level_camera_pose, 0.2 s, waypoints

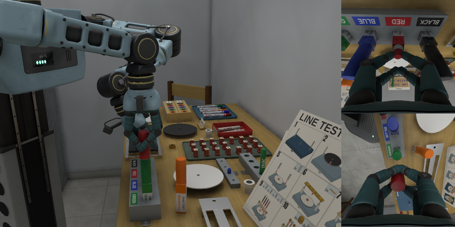R -69 273 671, 0 100 0, 100 0 0, 0, tips 19 -1 128, 19 7 131, -19 0 127, -19 -6 132. L -72 363 844, 43 90 5, -11 0 99, 9, tips 19 12 130, 19 -13 130, -19 -4 127, -19 6 128. Base. Camera 487, -1 29 96, 100 2 0
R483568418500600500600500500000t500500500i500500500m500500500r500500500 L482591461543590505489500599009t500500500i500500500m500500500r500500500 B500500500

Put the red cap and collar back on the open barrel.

Rt499533471i500452443m500459451r500549438 L482591461543590505489500599000t500501500i500499500m500499500r500501500
